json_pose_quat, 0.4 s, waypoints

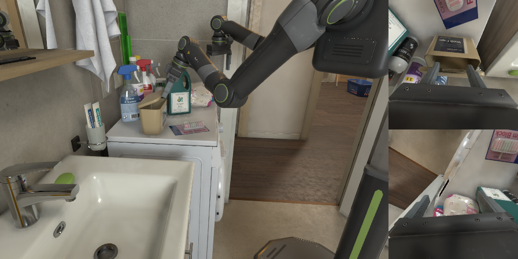R 643 -5 1105, 3 -8 -100, 15 99 -8, 110. L 645 305 1039, 32 31 -90, -70 71 0, 62. Camera -176 875 1305, 68 -61 -40, -66 -75 2
{"right": {"position": [0.643, -0.005, 1.105], "rotation": [0.020, 0.076, 0.996, -0.039], "gripper": 0.110}, "left": {"position": [0.645, 0.305, 1.039], "rotation": [0.211, -0.371, 0.901, 0.086], "gripper": 0.062}}

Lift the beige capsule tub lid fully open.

{"left": {"position": [0.649, 0.310, 1.032], "rotation": [0.239, -0.365, 0.895, 0.093]}}
